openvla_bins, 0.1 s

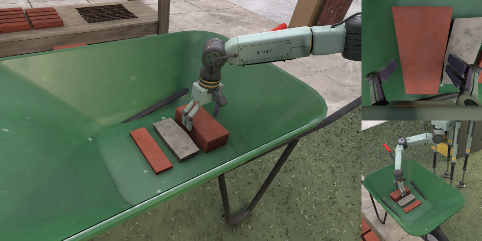R 72 -1 858, -9 76 65, -84 29 -46, 111. Camera 936, 9 -76 -65

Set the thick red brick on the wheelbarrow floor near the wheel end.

127 131 130 128 128 128 236
